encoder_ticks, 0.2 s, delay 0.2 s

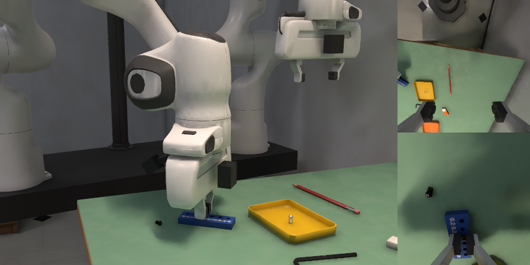R joints 11 33 12 112 -11 35 -10, 627 -120 23, 0 0 -100, -64 76 0, 7. L joints 16 -3 2 130 0 54 18, 543 197 225, 0 0 -100, 0 100 0, 80. Camera 1219 -450 294, -86 47 -21, 48 88 0
2177,2423,2181,3327,1924,2452,1934,7,2233,2009,2075,3525,2050,2658,2258,80

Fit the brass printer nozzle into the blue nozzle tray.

2176,2415,2183,3329,1926,2458,1933,22,2233,2009,2075,3525,2050,2658,2258,80
